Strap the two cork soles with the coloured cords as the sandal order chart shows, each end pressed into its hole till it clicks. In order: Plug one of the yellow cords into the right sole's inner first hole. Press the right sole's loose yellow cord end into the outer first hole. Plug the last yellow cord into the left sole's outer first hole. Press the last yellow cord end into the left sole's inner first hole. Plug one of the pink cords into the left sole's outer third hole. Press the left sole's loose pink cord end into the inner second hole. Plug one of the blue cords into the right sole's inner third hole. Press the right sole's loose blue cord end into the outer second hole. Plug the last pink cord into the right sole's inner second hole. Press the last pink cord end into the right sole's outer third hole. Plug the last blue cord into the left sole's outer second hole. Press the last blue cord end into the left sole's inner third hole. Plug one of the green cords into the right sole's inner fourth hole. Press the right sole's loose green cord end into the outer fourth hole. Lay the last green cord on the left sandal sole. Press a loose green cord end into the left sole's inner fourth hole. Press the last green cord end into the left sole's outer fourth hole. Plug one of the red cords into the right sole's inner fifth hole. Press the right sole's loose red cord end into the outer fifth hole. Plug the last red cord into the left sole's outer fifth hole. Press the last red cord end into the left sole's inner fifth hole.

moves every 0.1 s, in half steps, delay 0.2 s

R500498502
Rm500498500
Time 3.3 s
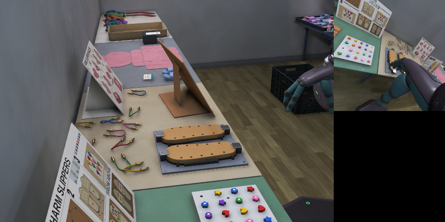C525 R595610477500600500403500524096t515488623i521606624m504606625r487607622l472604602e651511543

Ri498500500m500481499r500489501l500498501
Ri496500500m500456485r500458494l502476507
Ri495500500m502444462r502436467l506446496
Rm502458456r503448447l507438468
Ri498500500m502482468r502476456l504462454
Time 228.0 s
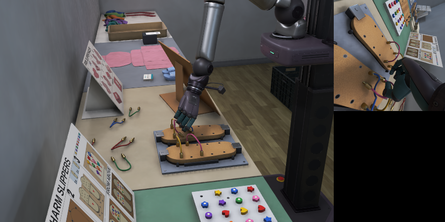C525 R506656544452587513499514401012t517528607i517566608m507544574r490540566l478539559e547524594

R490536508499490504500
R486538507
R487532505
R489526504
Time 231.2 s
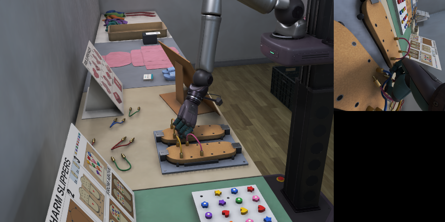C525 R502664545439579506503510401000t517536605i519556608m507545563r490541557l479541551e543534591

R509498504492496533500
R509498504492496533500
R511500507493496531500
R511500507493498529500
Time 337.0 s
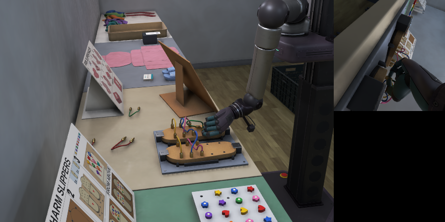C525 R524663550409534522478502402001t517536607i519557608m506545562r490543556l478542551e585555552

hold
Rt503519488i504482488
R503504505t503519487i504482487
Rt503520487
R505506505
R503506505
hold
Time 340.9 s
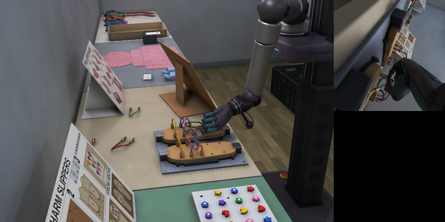C525 R523659550408534522478502403000t518538607i520552608m506543569r490540561l479539555e585552552

R505512505t502517489i504484488m500500497l500501498
R505512503t502518488i504483487m500500497r500501498
R505514503t503520487i505481486m500501498r500501498l500501498
R505516503
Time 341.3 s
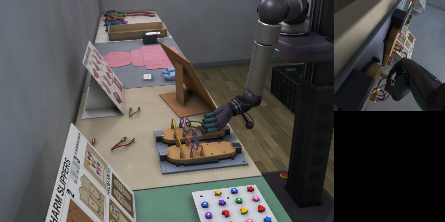C525 R523660550408534522478502403000t518538606i519552608m506543565r490541558l479540553e585552552

Rm500501499r500501499l500501499
Rr499502499
hold
hold
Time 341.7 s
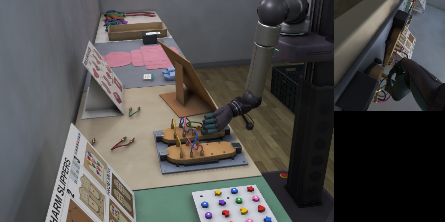C525 R523661550408534522478502403000t518538606i519552608m506545563r490543556l478542551e585553552

R503504503t503517489i504484488m500500501r500500501l500500501
R502500502t501510494i502493494m500498503l501498502
R503498503t500495500i499509499m500499506r500498505l501497505
R508496502t499490500i498514500m500499510r500497509l501498507
R516494500t499488500i498515500
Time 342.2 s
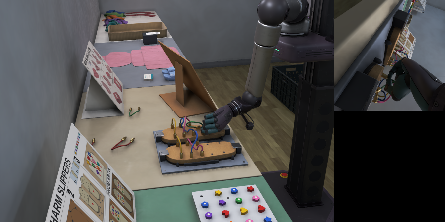C525 R523661550409534522478503403000t518538606i519552608m507543565r490543557l478540552e585553552

R523486499498498500500t500491501i499509501
R521478509499490487500t500497500i500502500r500500502l500500502
R516470522498480473500
R509470535498472463500t500501500
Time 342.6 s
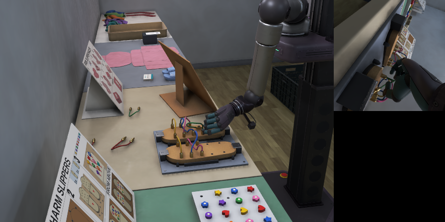C525 R525660550409535521479502402013t517527606i517567608m507543574r490540565l479539559e586552552

R508476539499470459500
R506484538499470459500
R506488536498472461500
R507490534498472463500
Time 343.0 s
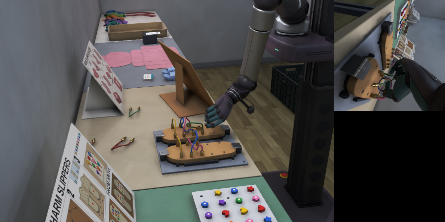C525 R527656554417555505497505400012t517528606i518566607m506543574r490540566l478539560e579538559

R505490534498472463500
R505488534498474463500
R505488534500476465500
R505492524499482475500
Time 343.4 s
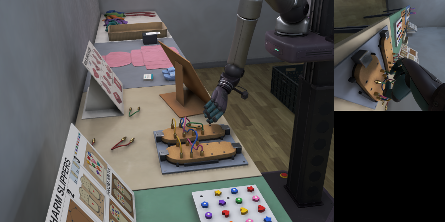C525 R529655558429570494512503401012t517528606i518566607m506543574r490540566l478539560e573532567

R503496515
hold
hold
hold
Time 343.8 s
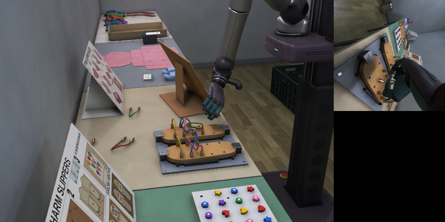C525 R530654562440579487521501402012t517528606i518566607m506543574r490540566l478539560e568527575

R486486489496518491500
R471476475494538482500
R459472464491552475500
R459476464490556471500
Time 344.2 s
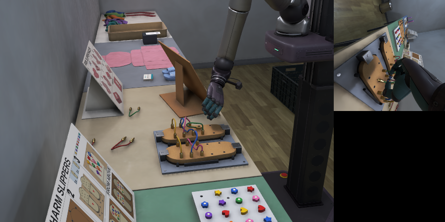C525 R528653560442581491513498401012t517528606i518566607m506543574r490540566l478539560e568525576

R459482464490558471500
R456484466490558471500
R459486464490558471500
R458488466492558474500
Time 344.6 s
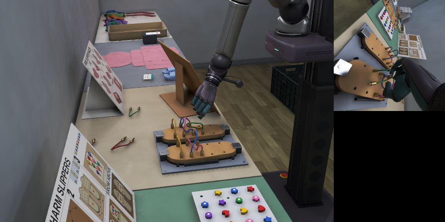C525 R521650554456590504479494402012t517528606i518566607m506543574r490540566l478539560e570520579

R459488464492558474500
R461488465492554474500
R471490475494540482500
R484492488496522491500
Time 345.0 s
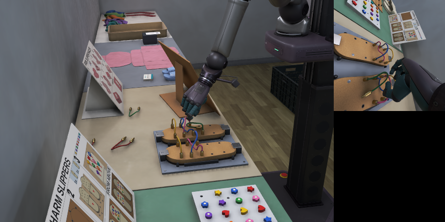C525 R515649549471595510451495413012t517528606i518566607m506543574r490540566l478539560e571518579

R497496497
hold
hold
hold
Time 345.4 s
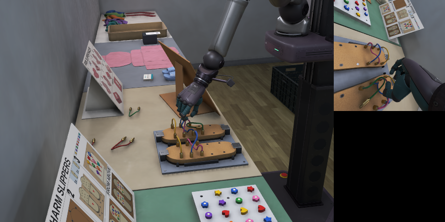C525 R512648547479597512439496421012t517528606i518566607m506543574r490540566l478539560e571518579

R501514504t500501500i500499500
R499528504t500503499i500496499m500500499r500500498l501500498
R497534505t500501500i500499500m500501500r500500499l501500500
R495530503t500504499i500496499m500500499r500500498l501500499
R497522505t500499501i500501501m500500501r500500501l500500501
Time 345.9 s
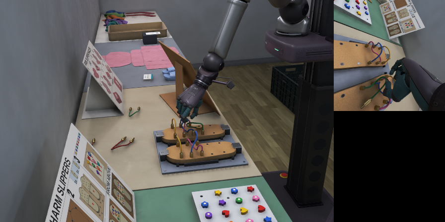C525 R512651547479597512439496421009t517529606i518564607m507543573r490540565l479539559e571520578

R499516504
hold
Rt500499500
hold
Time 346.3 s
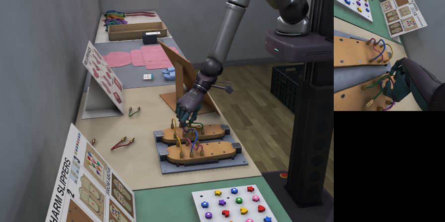C525 R511655547479597512439496421010t517529606i518565608m507543574r490540566l479539559e569524577

Rt500505500i500495500
hold
Ri500495500
Rt500502500i501495500
Ri501495500
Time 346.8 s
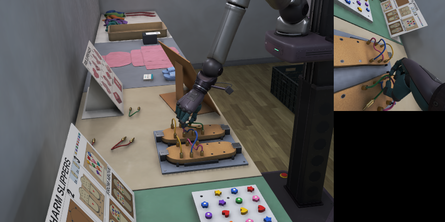C525 R511656547479597512439496421004t517533607i518561608m507543574r490540566l479539560e569524577

Rt500501500i501495500
Rt500503500i500495500
Rt500503500i500495500
Rt500504500i500495499
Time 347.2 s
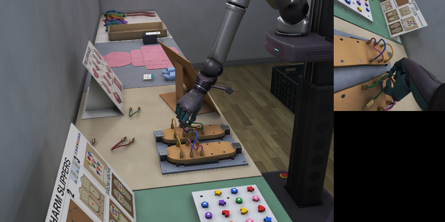C525 R511656547479597512439496421000t517534607i519556608m507543574r490540566l479539560e569524577

Ri501495498
Rt500505499i501494498
Rt501503498i501496498
Rt501510494i502490493m500500498r500501498l500501498
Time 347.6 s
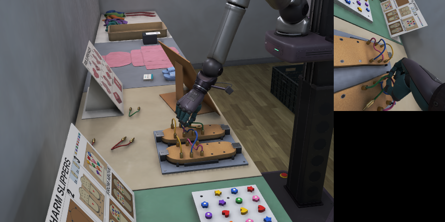C525 R511655547479597512439496421000t517536608i519552609m507543574r490540566l479539560e569524577

Rt502517489i503484488m500500497r500500497l501500497
Rt502519488i503483487m500500497l501501497
Ri503483488m500500497r500500497l501501497
Rm500500497r500500497
Rm500500497l500500498
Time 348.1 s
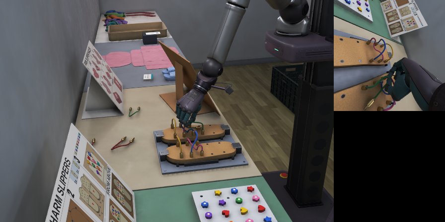C525 R511655547479597512439496421000t518538606i520550607m507543571r490540563l479539557e569524577

Rm500500497r500500497l500500498
Rm500500497l500500498
Rm500500497r500501497l500501498
R508492502500500508500m500500497l500501498
R518480504500500520500r500501498
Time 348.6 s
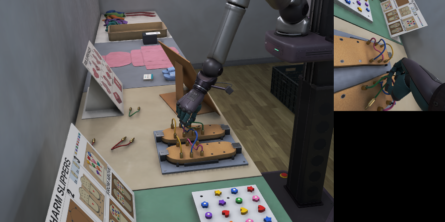C525 R511656547479597512439496421000t518539606i520550607m507543566r490540559l479540553e569524577

R527468506498500534500m500501498
R535464508499500543500r500501499l500501499e596514411
R539468511498500547500m500501499e598528411
R543474512498500547500r500501499
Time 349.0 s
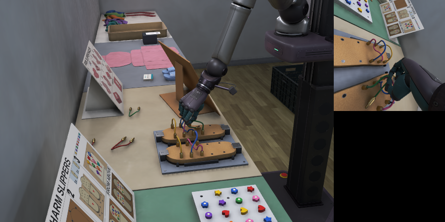C525 R513652547467594511440488421000t518539606i520550607m507544563r490541557l478541552e579524567

R544480514498500547500r499501499
R546486512499500549500
R546494512499500549500
R546500512499500549500r500501500
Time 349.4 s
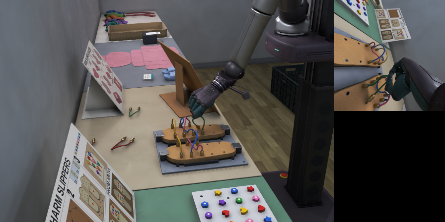C525 R519648548447584509445474421000t518539606i519550607m507545563r490542556l478542551e590529557

R544504512500500547500
R543506511500500547500
R535504510500502539500
R523504507499502524500
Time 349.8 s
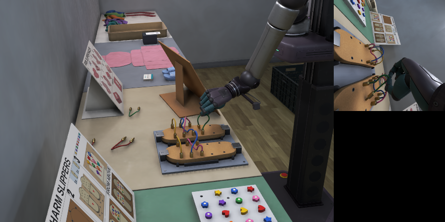C525 R526647550424564509455458421000t518539606i519550607m507545563r490543556l478542551e603545546

hold
R503500503499500504500
hold
R502500502
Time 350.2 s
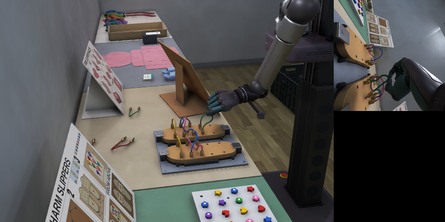C525 R529647551416553509461451422000t518539606i519550608m507545563r490543556l478542551e607551544

R502498502
R502492502
R501484504500502500500
R503482507500518500500
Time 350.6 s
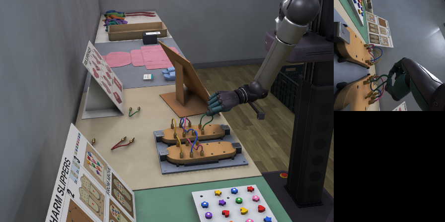C525 R529647551415553509461451422000t518539606i519550608m507545563r490543556l478542551e607551544

R505486507500534500500
R507492508500546500500
R506496510500552500500
R506498510500554500500
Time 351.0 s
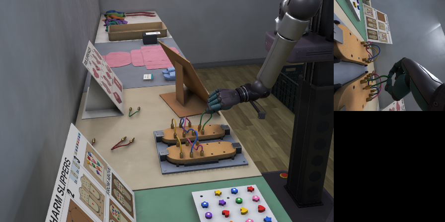C525 R529644552418552522450451428000t518539606i519550608m507545563r490543556l478542551e608546544

R506498510500554500500
R508498510500554500500
R508498512500552500500e487494505
R507498508500538498500
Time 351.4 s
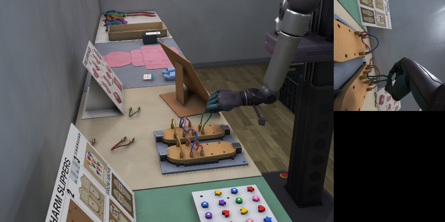C525 R530644554428552546431451447000t518539606i519550608m507545563r490543556l478542551e606543545

R505498505
hold
hold
hold
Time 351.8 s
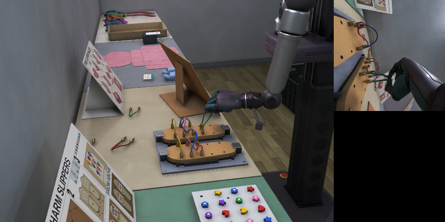C525 R531644556437553557422452459000t517539606i519550607m507545563r490543556l478542551e605543546

hold
hold
hold
hold
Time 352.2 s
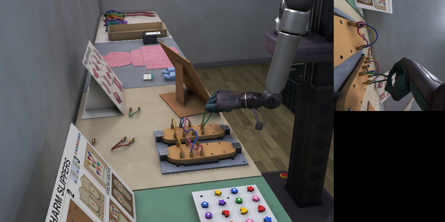C525 R531644556437553557422452459000t517539606i519550607m507545563r490543556l478542551e605542546

R502498502507504489500
R499498504515510477500
R497496503520516466500
R497498505523518462500
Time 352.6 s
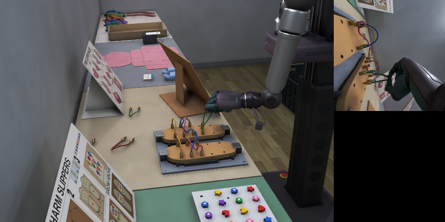C525 R531644556441554560419457459000t517539606i519550607m507545563r490543556l478542551e603540547

R497498505523518462500
R499498504523516462500
R499498504523516462500
R499498504522516464500
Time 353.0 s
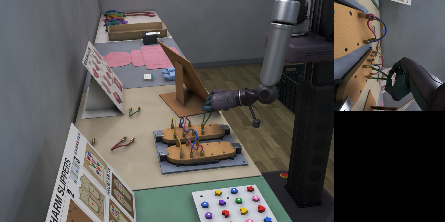C525 R531644557458555572410478463000t518539606i519550607m507545563r490543556l478542551e598535551

R499498504516512475500
R499498504507506485500
hold
hold
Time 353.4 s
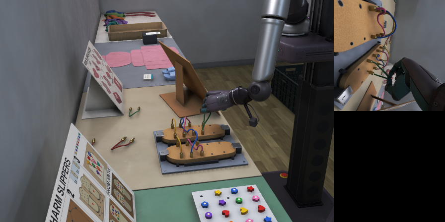C525 R531644557474553581405499470000t518539606i519550607m507545563r490543556l478542551e590533555

hold
hold
hold
R493504505
R483508504500500502500
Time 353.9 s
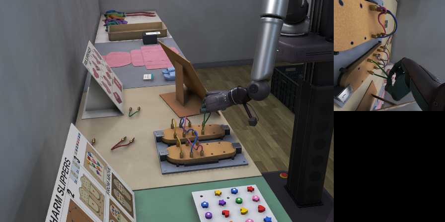C525 R532644558475553581405501470000t518539606i519550607m507545563r490543556l478542551e589533556

R472512506
R472512506
R480508506t502512493i502490493m500500502r500499502l500499501
R491504504t501502498i500502498m500499507r500499503l501498505
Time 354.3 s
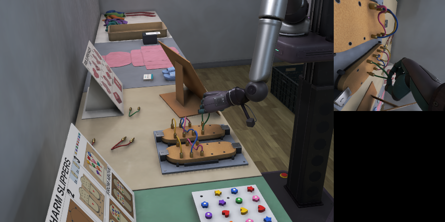C525 R528646558475553581405500470000t518539606i519550607m507545563r490543556l478542551e587535556

R498500502500500500500t500495500i499510500m500499507r500498508l501498505
Rt500494501i498511501r500498507
Rt500493501i498509501
Rt500497501i499504501m500500502r500499503l500500502
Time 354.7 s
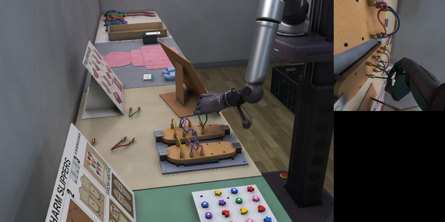C525 R526647558475553581405500470000t517537606i519556607m507543569r490541562l478540555e586536556

Rt500499500i500501500r500500502
Rt500495501i500504500m499500504
Rm499500502l500500502
R502494498t500496500m500500502
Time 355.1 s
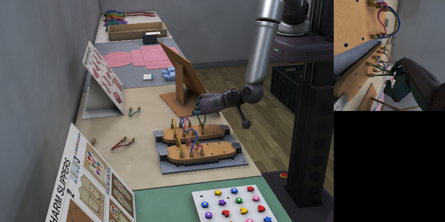C525 R526647558475553581405501470006t517532607i518563608m507543571r490540566l478540557e586536556

R504484493m500500501e511492496
R507472487l501499501
R508460481
R511456478
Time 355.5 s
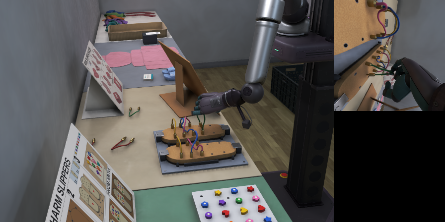C525 R526646557475553581405501470012t517528607i518566608m506543574r490540566l478540559e588534556

R508466483
hold
hold
hold
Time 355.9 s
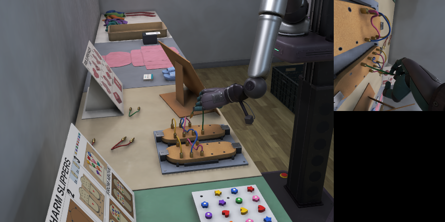C525 R528640554475553581405501470012t517528607i518566608m506543574r490540566l479539560e589531557

R502498502
hold
R501498504502488502500
R502498509503466503500
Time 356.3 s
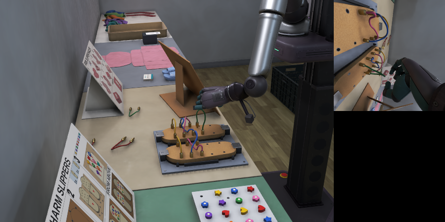C525 R528639554475553581405501470012t517528607i518566608m506543574r490540566l479539560e589530557

R503498513505446505500
R505498515505434505500
R507500516505434505500
R507502514503436503500
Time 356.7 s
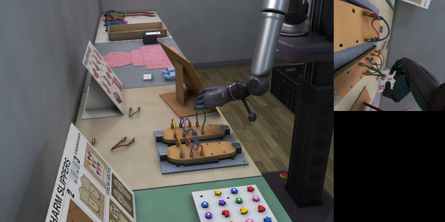C525 R527639555458551575412499452012t517528607i518566608m506543574r490540566l479539560e594527556

R505502513503440503500
R505504513503442503500
R505504513505444505500
R505504513505444505500
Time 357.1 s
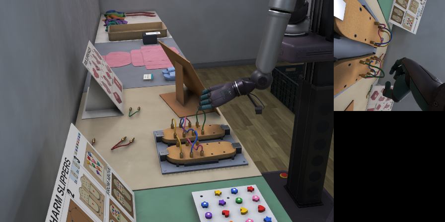C525 R526639556432548556436499423012t517528607i518566608m506543574r490540566l479539560e598526555

R503504513503444503500
R503504515503442503500
R504506517503440503500
R506510520505436505500
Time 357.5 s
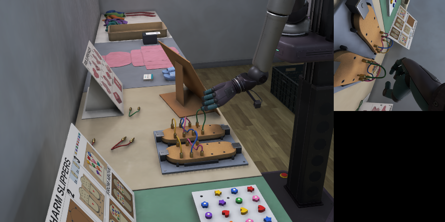C525 R526640557417544533464500407012t517528607i518566608m506543574r490540566l479539560e594529555

R505514522505434505500
R504520528505432505500
R505538534505434503500
R505562540503442503500
